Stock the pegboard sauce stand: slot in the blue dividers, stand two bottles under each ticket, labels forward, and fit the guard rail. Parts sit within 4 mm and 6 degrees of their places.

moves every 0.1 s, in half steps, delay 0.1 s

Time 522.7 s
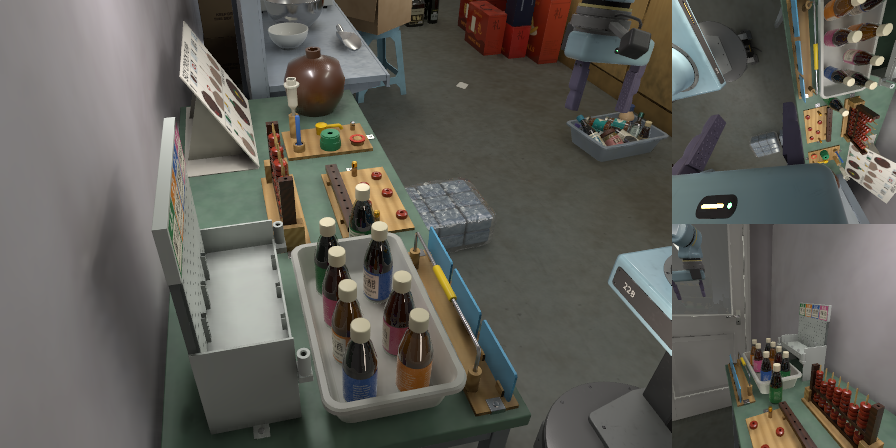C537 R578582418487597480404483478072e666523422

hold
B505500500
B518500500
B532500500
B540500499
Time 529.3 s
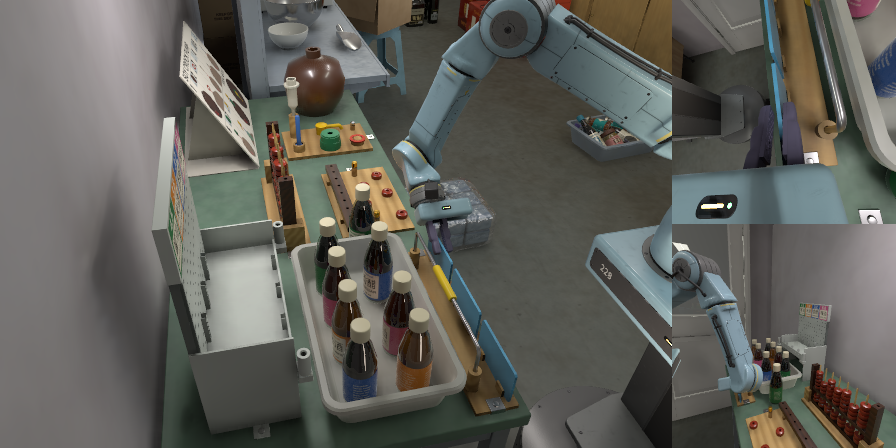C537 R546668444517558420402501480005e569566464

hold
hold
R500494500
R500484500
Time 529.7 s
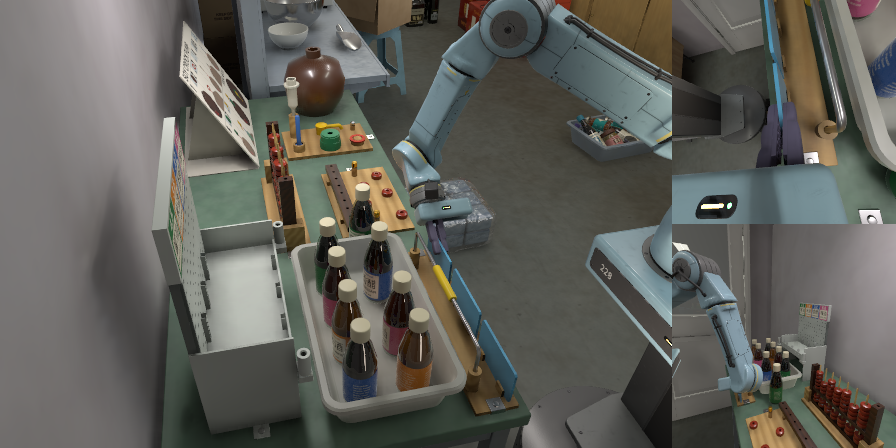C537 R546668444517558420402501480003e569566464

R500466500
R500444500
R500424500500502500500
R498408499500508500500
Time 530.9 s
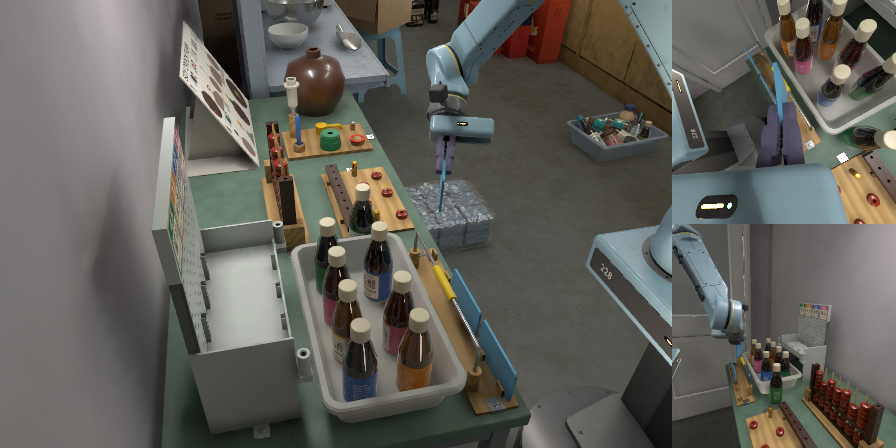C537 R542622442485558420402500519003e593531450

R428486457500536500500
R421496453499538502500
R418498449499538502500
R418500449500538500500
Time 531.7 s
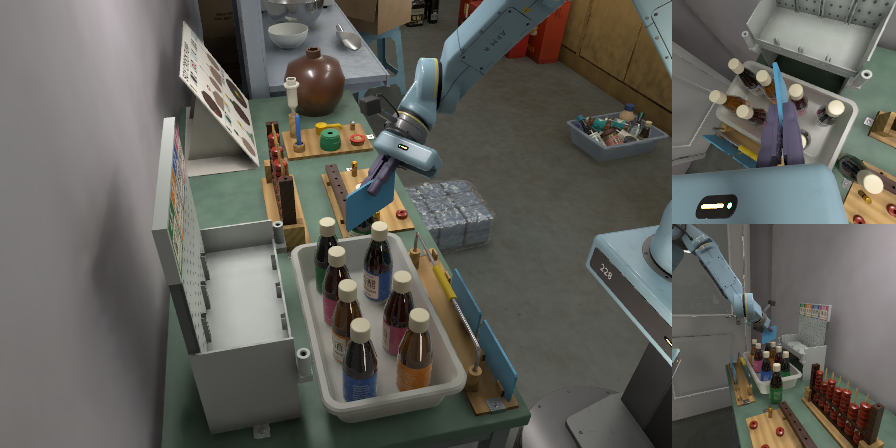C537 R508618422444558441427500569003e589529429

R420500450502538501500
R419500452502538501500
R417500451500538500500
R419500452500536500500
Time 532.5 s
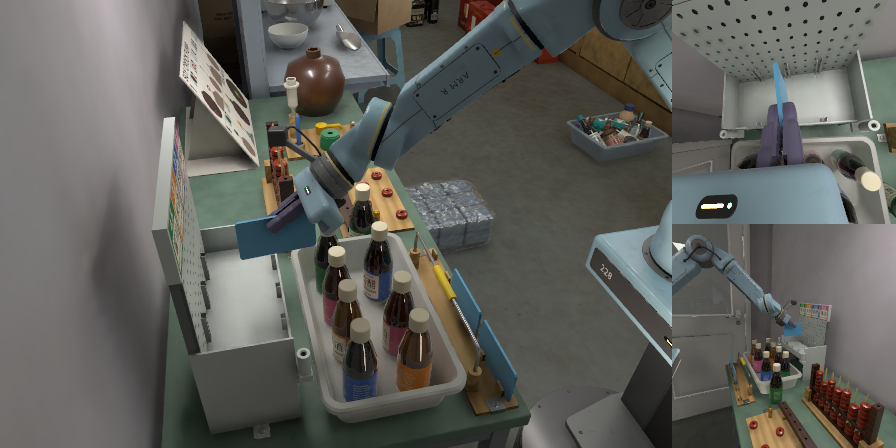C537 R473617401421558478473500596003e578538405

R443514483502506501500
R460514493
R477512496500500500500
R490510497
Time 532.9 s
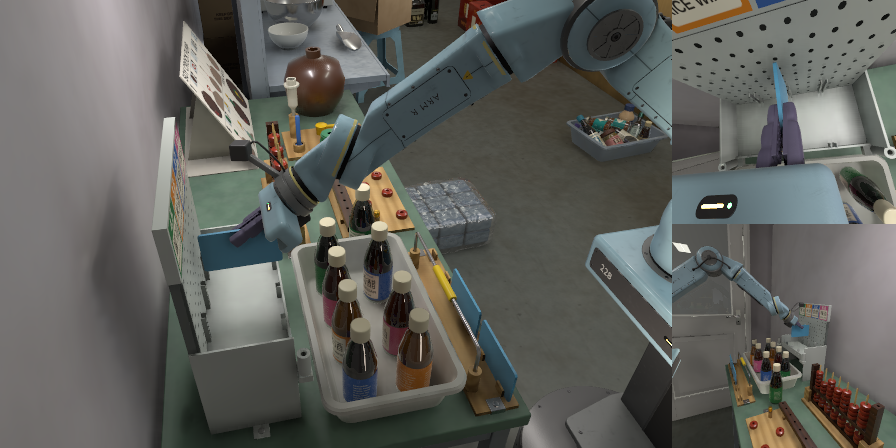C537 R459620397420557484480499598003e571547404

hold
hold
R500500500
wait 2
R498502499
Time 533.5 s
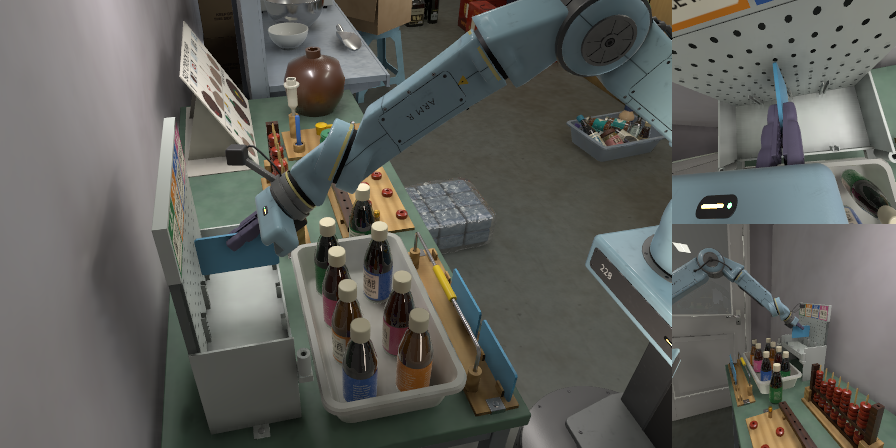C537 R459621397420557484480499598003e570548404

R497506498
R497512498
R496516500
R497520498
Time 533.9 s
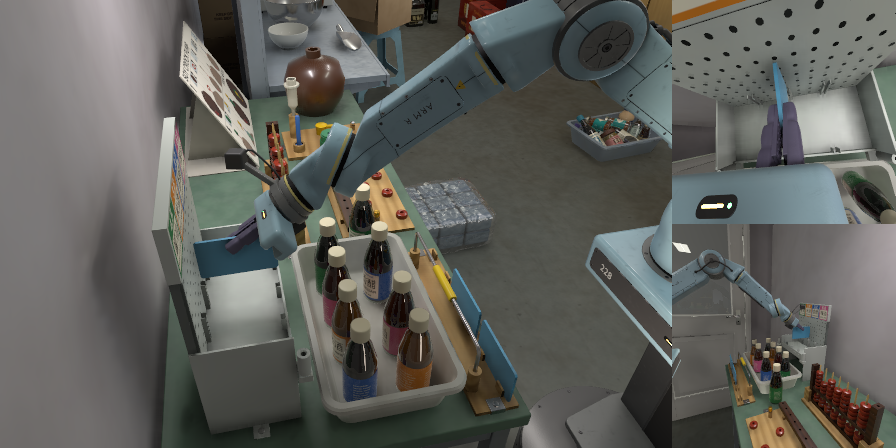C537 R458623397420557484480499598003e569549403

R498522499
R498526499
R499530502
R500536500
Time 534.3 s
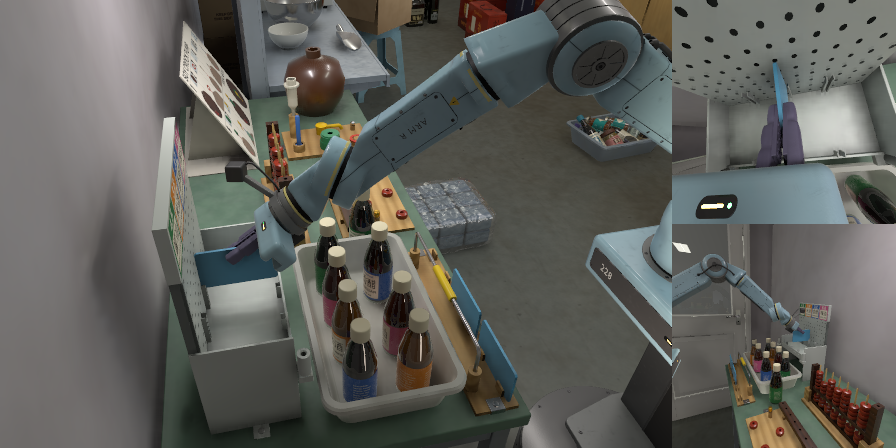C537 R458628397420557484480499598003e567552400

R500538500
R500536500
R500528500
R500518500
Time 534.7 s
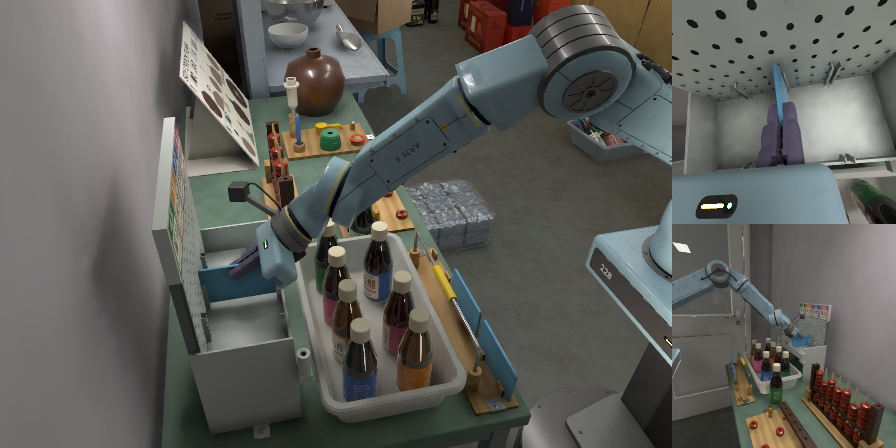C537 R458636397420558484480499598003e565557396

R500510500
hold
hold
R500502500500500500514
hold
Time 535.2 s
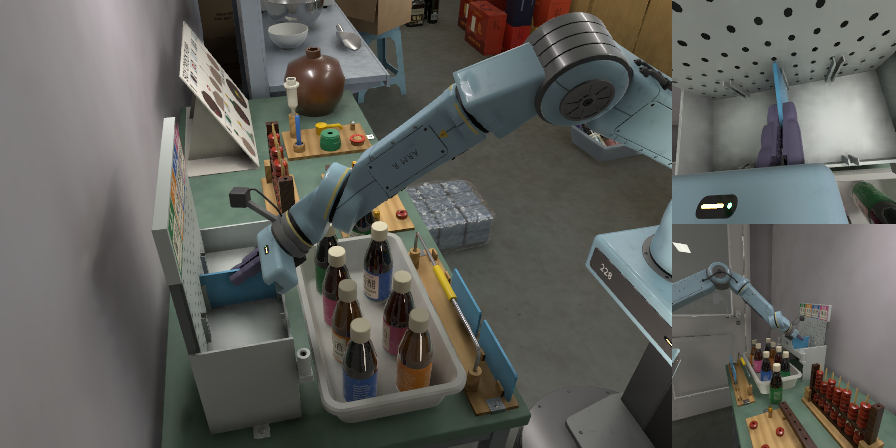C537 R458638397420558484480499598003e564559395

hold
hold
R500498500
R502496501
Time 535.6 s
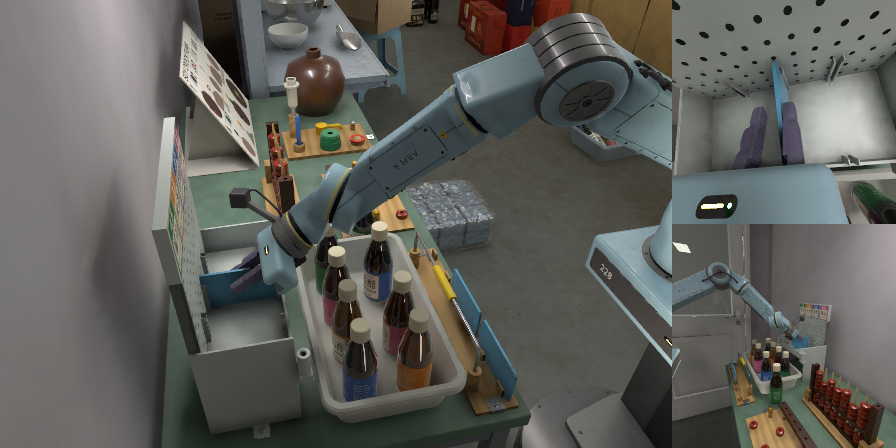C537 R458638397420558484480499598020e564559395

R510490503
R519480507
R531470511500498500500
R543466514500494500500
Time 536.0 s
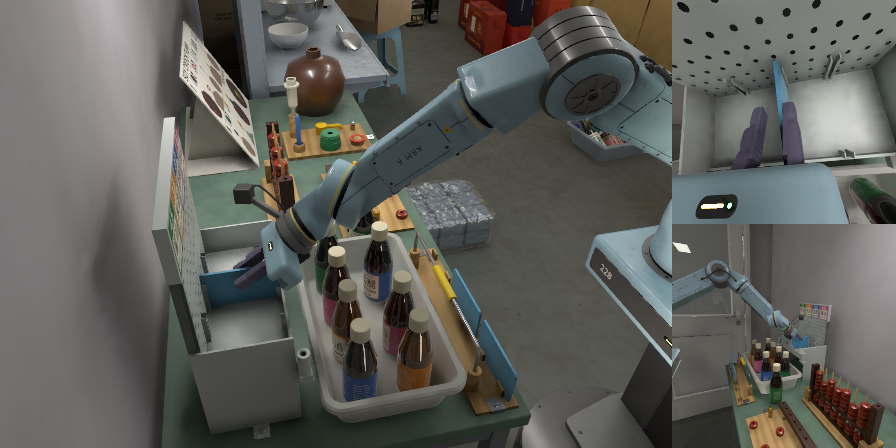C537 R459636397420558484480499598020e566557395

R553470517500486500500
R558476516500480500500
R562486518500474500500
R563494516501468498500
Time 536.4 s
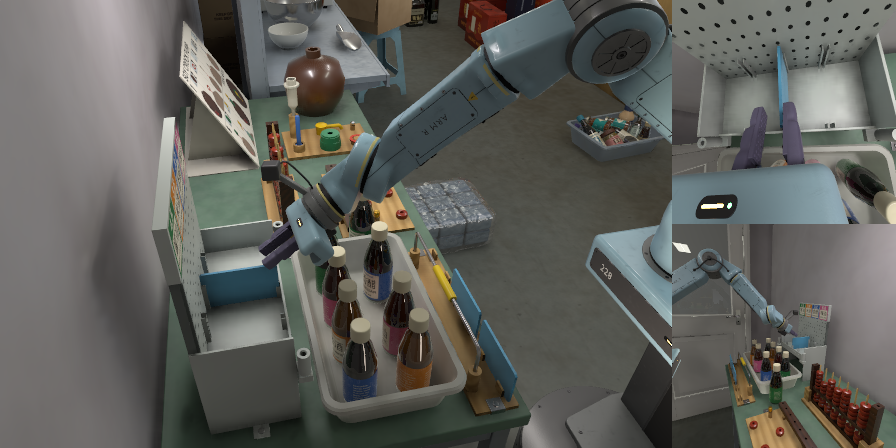C537 R471629401422557477471499596020e572546399

R564500517501464498500
R564502517500462500500
R566504518500462500500
R566502518498462499500
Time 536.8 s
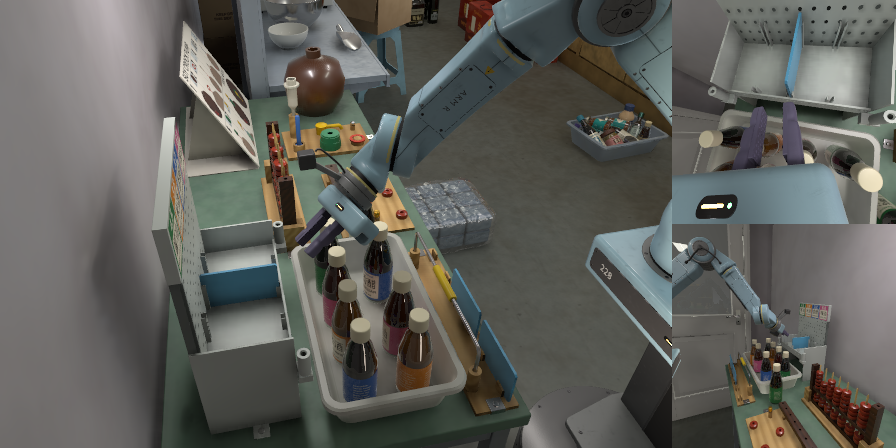C537 R485628404430558458447499585020e576540409

R564502517499462497500
R566504518501462498500
R568502519500464500500
R568504519500464500500
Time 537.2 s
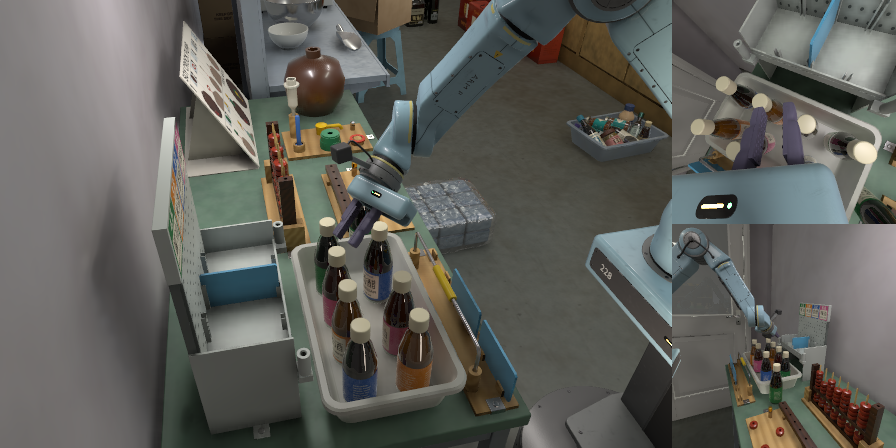C537 R500629408445558440426499567020e578537419

R565504520500462500500
R565502520500462500500
R567502521501462498500
R568502522499462497500
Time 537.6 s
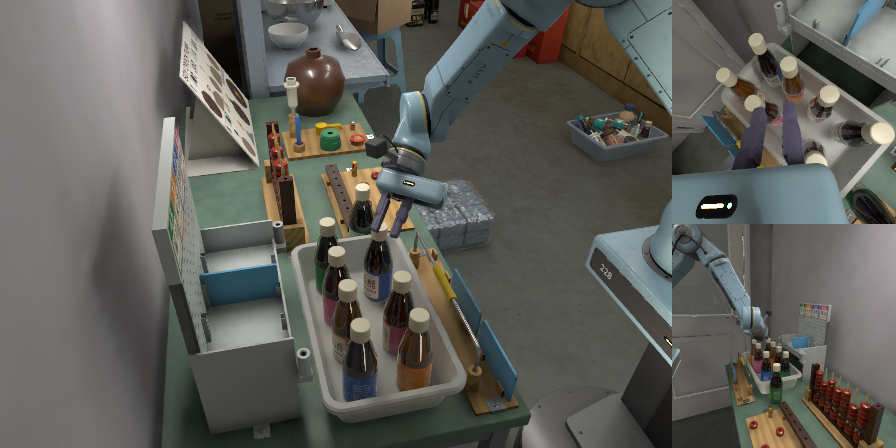C537 R514629413463558427410499544020e580536428

R567504521498462499500
R567504521500464500500
R568506519501464498500
R568510522501462498500
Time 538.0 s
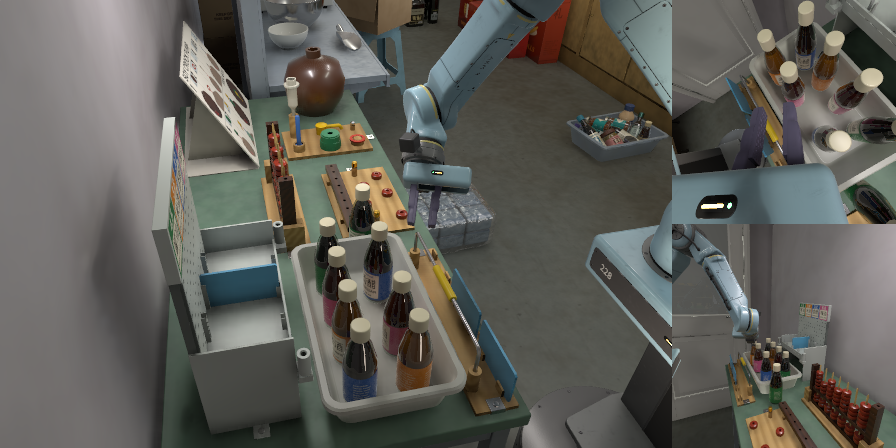C537 R529630417485558420402500518020e582535435

R564514522500464500500
R559520518500466500500
R549530515500472500500
R536542510501478498500
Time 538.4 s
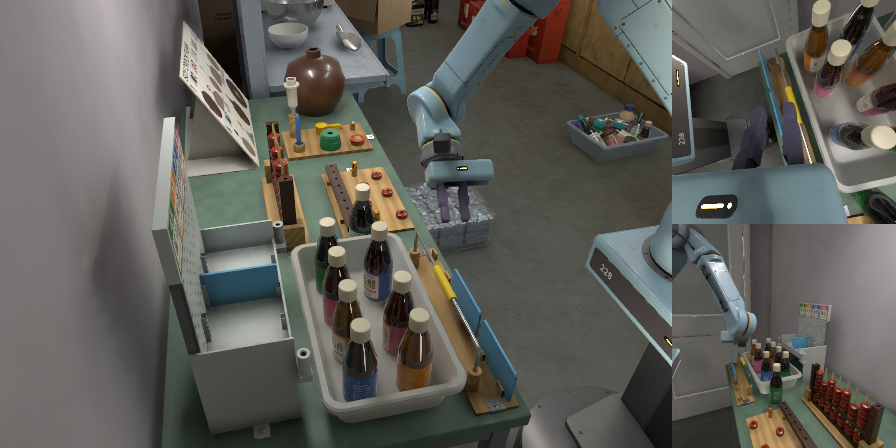C537 R544632421507559419400500492020e583536440

R525552505501486498500
R512560500500494500500
R505564496500498500500
R501568494
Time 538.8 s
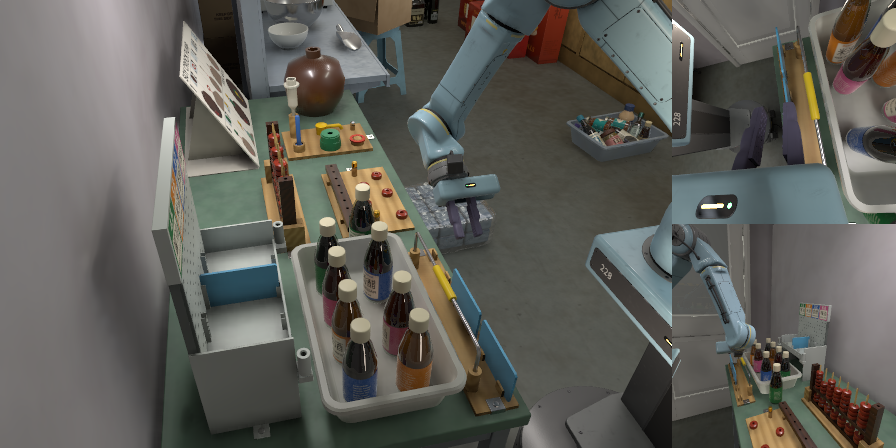C537 R549643423516558420402500481020e577542444

R500562493
R500552496
R501538498
R501524498
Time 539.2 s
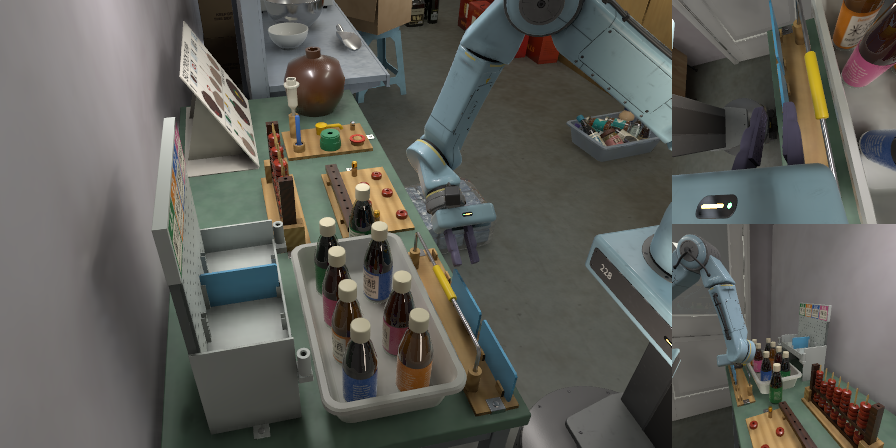C537 R550657421516558420402500480020e570552446

R501512498
hold
hold
R500500500
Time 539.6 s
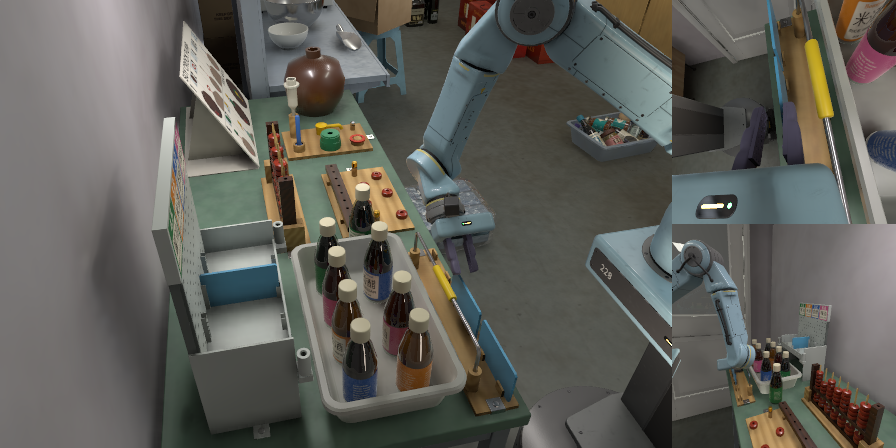C537 R550660421516559421402500480020e568554446

hold
R499504497
R502508492
R505514484
R507522476
R507526472
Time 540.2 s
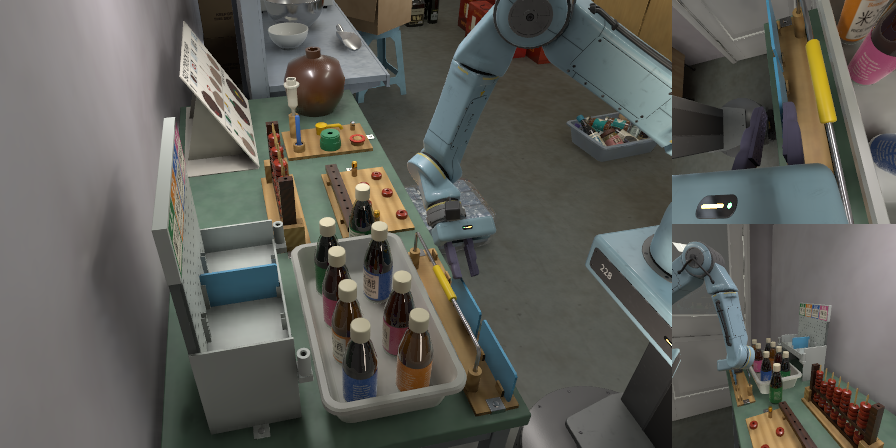C537 R550662419516559421402500480020e567555445

R507524472
R507518476
R505510487
R503504495
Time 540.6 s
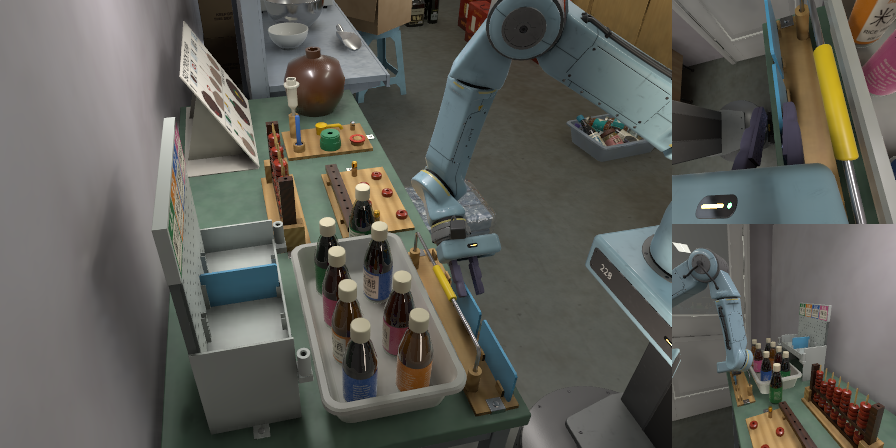C537 R552667413516559421402501480020e565558443

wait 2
R500500500
hold
R500500500500498500480
hold
